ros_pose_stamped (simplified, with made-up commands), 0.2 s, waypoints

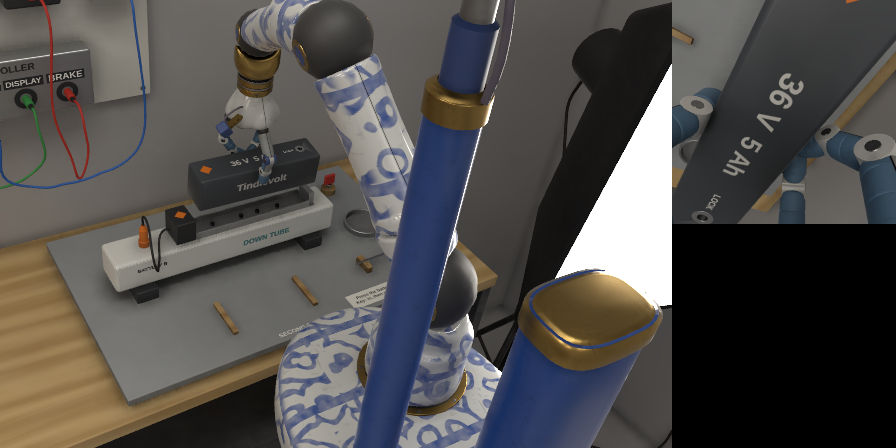R 553 31 1038, 7 -1 -100, 100 5 7, 39, tips 0 -53 146, 3 14 139, -8 14 139. Base. Camera -475 548 1797, 65 -46 -61, -50 -86 11
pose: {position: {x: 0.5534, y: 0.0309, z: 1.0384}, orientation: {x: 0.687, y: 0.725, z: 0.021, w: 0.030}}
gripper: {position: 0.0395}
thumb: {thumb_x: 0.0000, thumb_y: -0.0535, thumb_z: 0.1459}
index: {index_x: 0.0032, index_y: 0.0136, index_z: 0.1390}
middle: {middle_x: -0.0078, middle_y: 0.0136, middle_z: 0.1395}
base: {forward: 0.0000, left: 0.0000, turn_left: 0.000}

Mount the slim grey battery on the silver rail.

pose: {position: {x: 0.5513, y: 0.0307, z: 1.0362}, orientation: {x: 0.687, y: 0.726, z: 0.017, w: 0.027}}
gripper: {position: 0.0246}
thumb: {thumb_x: 0.0000, thumb_y: 0.0046, thumb_z: 0.1215}
index: {index_x: -0.0098, index_y: -0.0181, index_z: 0.1170}
middle: {middle_x: 0.0072, middle_y: -0.0156, middle_z: 0.1185}
base: {forward: 0.0001, left: 0.0000, turn_left: 0.000}
